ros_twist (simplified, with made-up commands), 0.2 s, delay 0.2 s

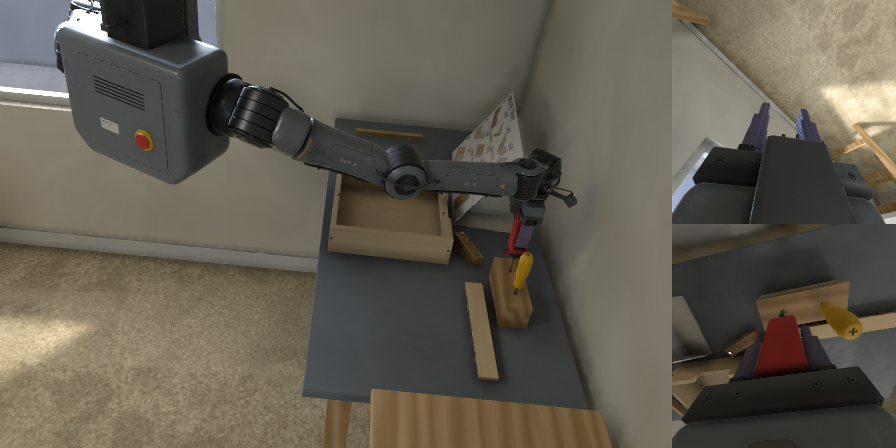R 476 -744 190, 0 0 -100, -89 -45 0, 46. L 499 338 112, -1 0 -100, -91 42 0, 40. Base. Camera -927 -926 1192, 71 36 -61, 50 -86 8

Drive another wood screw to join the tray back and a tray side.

right_twist: {linear: {x: 0.037, y: 0.060, z: 0.110}, angular: {x: -0.01, y: 0.00, z: -0.44}}
right_gripper: {position: 0.036}
left_twist: {linear: {x: 0.000, y: 0.000, z: 0.000}, angular: {x: 0.00, y: 0.00, z: 0.00}}
left_gripper: {position: 0.040}
cmd_vel: {linear: {x: 0.000, y: 0.000}, angular: {z: 0.00}}
